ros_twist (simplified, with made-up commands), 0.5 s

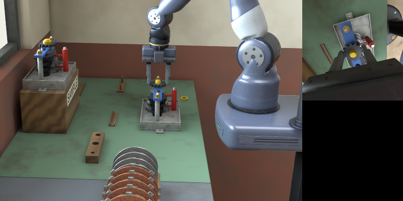R 364 -152 129, 1 0 -100, -100 -2 -1, 50. Camera 368 1437 669, 1 -93 -36, -100 -2 2

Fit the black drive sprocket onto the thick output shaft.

twist: {linear: {x: 0.000, y: 0.000, z: -0.007}, angular: {x: 0.00, y: 0.00, z: 0.00}}
gripper: {position: 0.061}
